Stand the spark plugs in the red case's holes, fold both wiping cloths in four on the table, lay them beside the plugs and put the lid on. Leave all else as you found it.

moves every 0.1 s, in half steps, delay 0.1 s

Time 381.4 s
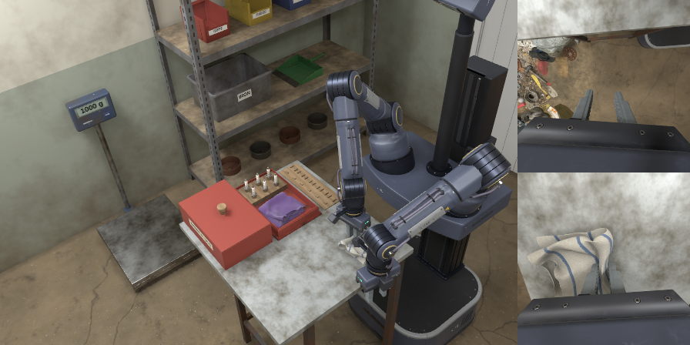C541 R550829529503600496435504576010e546706577 L553802452500600500590500543035e619710478

R501504503500500500493
R501504503500500500493
hold
R503504504500500500495
hold
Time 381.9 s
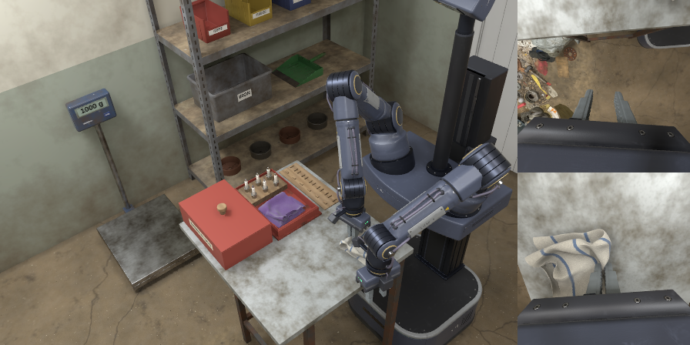C541 R549829529503600496435505576006e546706577 L553802452500600500590500543035e619710478

hold
hold
hold
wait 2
R500468504502502501500
R497430505
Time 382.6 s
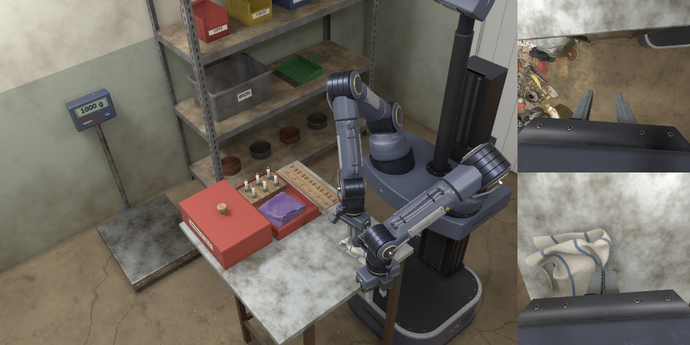C541 R550828530503600497435504576003e547705578 L553802452500600500590500543035e619710478

R486408504502504501500
R473412504502504501500
R448418499502506501500
R428426498502506501500
R416436500504506502500
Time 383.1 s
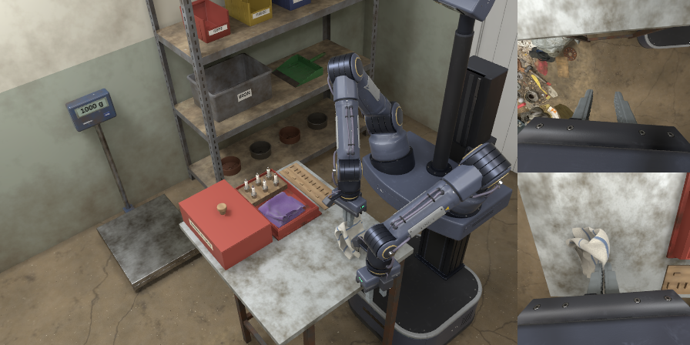C541 R541807530501600498438503579003e548697592 L553802452500600500590500543035e619710478

R409444508504506502500
R409466526
R416486543501504503500
R417502558
R426512562
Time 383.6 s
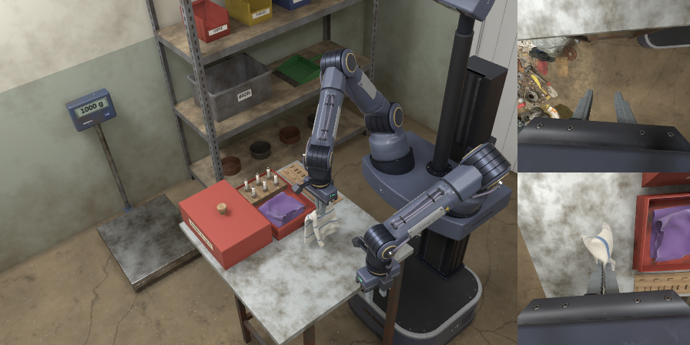C541 R521797535501600500441501581003e544698598 L553802452500600500590500543035e619710478

R433520566
R444522563
R450524564
R454526564e478512529
R457528563e478514529
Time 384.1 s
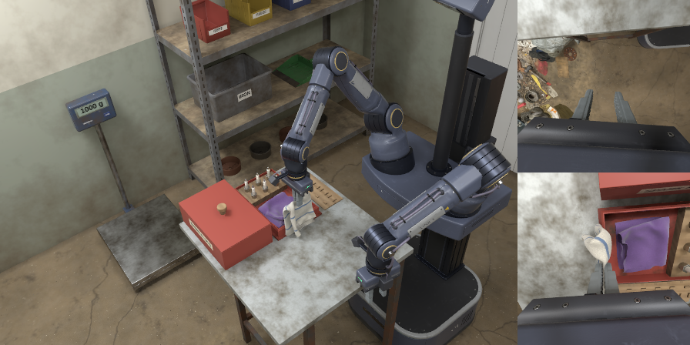C541 R502803553500600500442500581003e538700608 L553802452500600500590500543035e619710478

R458528561
R461528556502502501500
R464528554
R468530547
R470532543
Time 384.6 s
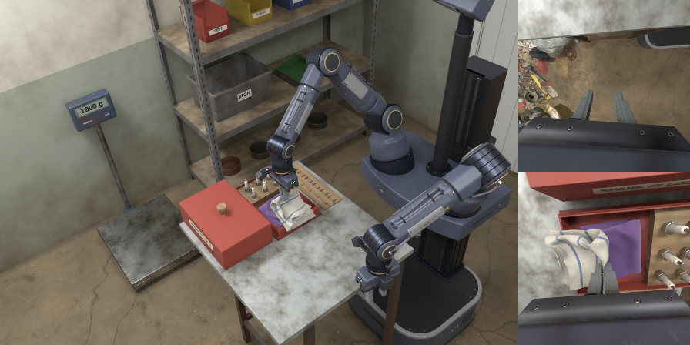C541 R493810566500600500442500582003e534702612 L553802452500600500590500543035e619710479

R475536539
R479534532
R488520518
hold
hold
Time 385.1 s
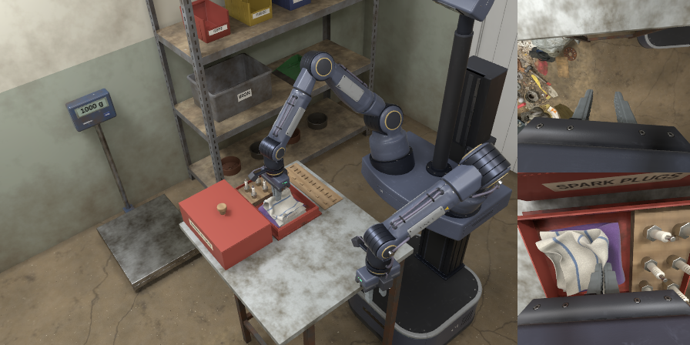C541 R487818575500600501442500582003e530706614 L552802452500600500590500543035e619710479

R502498501
hold
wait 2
R502498501498500499540
R502498501498500499540
R502498501500500500540
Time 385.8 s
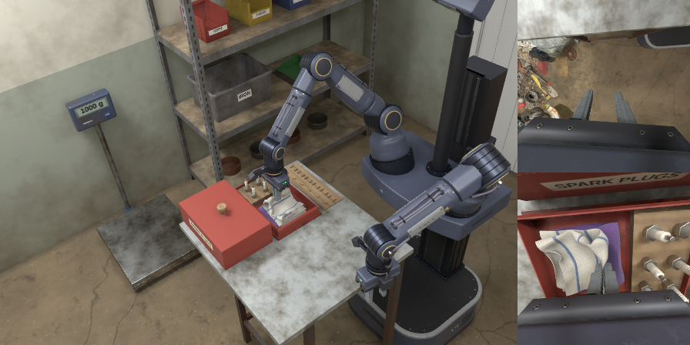C541 R487818575500600500442500582003e530706615 L553802452500600500590500543035e619710479

R502498501500500500540
R502500501500500500538
hold
hold
hold
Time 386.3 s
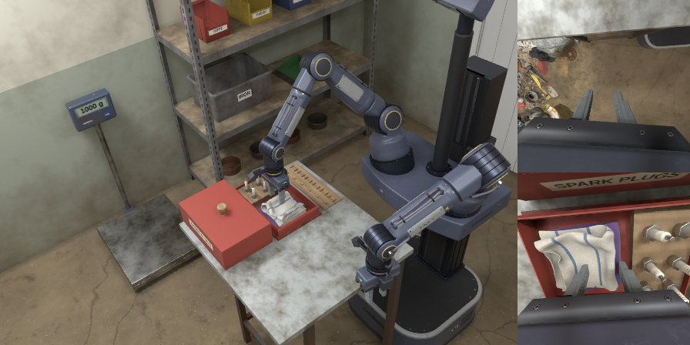C541 R487818575500600500442500582050e530707615 L553802452500600500590500543035e619710479

R499478497498500504500
R492438494496500507500
R485404490495500509500
R478392486494500508500
R468402479493500510500
